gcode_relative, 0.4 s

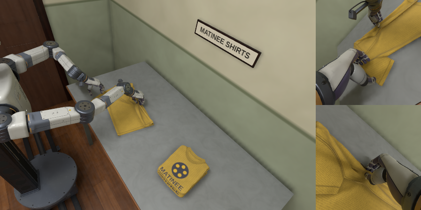R 775 2 23, 2 0 -100, 100 9 2, 1, tips 16 42 122, 21 58 125, 4 58 124, -12 55 122, -28 57 110. L 517 137 83, 0 -1 -100, -100 0 0, 57, tips 15 -10 124, 21 -83 126, 4 -83 125, -13 -83 122, -28 -86 109. Base. Camera 391 -936 1026, 36 60 -71, 89 -44 8

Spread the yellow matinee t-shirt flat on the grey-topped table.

T1 G91 G1 X8.2 Y0.2 Z15.5 A0.5 B-2.4 C0.0 S0.0
T1 M100 (index) 0.4 -1.0 -0.4
T1 M100 (little) -0.1 -1.2 0.0
T2 G91 G1 X0.0 Y0.0 Z0.0 A0.0 B0.0 C0.0 S57.6
